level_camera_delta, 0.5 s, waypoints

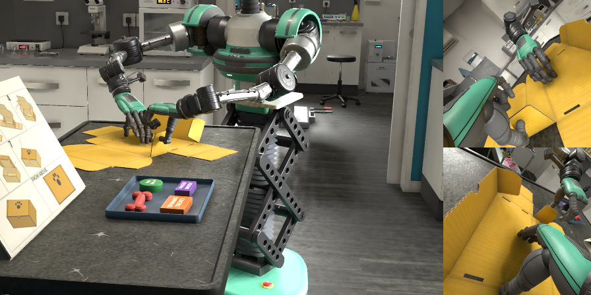R -252 469 1977, 2 100 -3, 69 -3 -72, 96, tips 15 -11 122, 21 106 124, 4 106 125, -13 107 122, -28 104 102. L -190 428 1813, -48 87 13, 72 47 -52, 29, tips 16 -16 107, 16 -77 108, 6 -43 75, -10 -40 66, -22 -39 60. Base. Camera 484, 0 25 97, 100 -2 0

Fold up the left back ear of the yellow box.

R500511501502500501500t500504500i500500500m501502501r500500500l500500500 L449536528483500476499t501500500i500500500m500499500r500500499l501500500 B500500499
